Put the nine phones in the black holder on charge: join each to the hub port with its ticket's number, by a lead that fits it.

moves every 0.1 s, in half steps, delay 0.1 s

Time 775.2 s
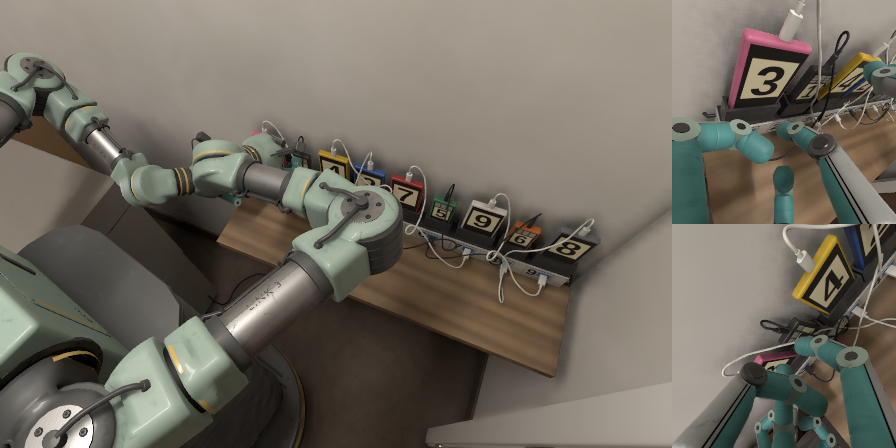C561 R465668387532569566475573436031t500529602i518511646m482510647e504612311 L442689392579543544557423472010t500500647i516490608m483490609e346629401

hold
hold
R499498485 L499496489503498496500
R496500469 L498494477507496492500
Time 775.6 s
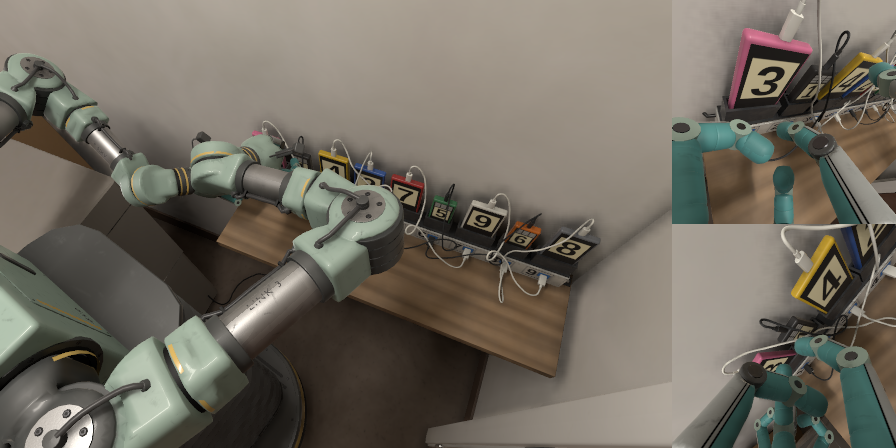C561 R465668386532569565475573436031t500529602i518511646m482510647e504612311 L442689392579542544557423472010t500500647i516490608m483490609e346629401

R494504441 L495494458515492484500
R493506417 L495492443520490477500e515584471
R492508401 L492490428525486470500e519608457
R493508397 L492486419528484466500
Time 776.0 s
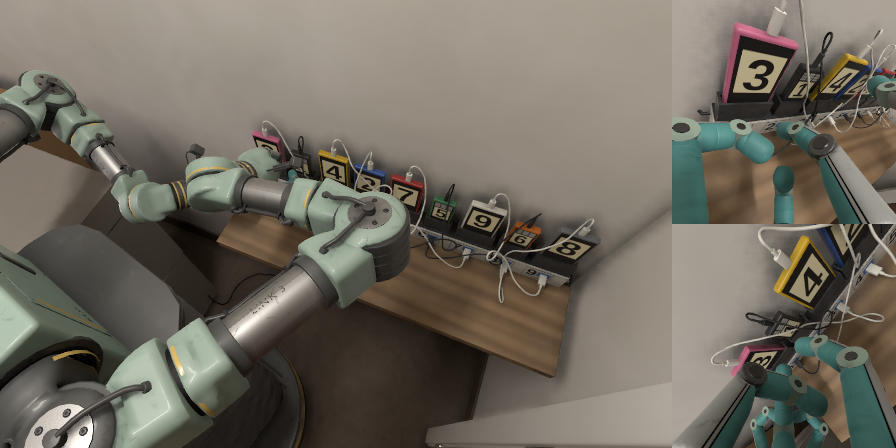C561 R464669375531569566475573436031t500529602i518511646m482510647e507613307 L441688385580529552550420468010t500500647i516490608m483490609e348641397

R493506412 L491486418528484466500
R495504434 L492486424527484469500
R497502461 L493490439523488473500
L493492454517490481500
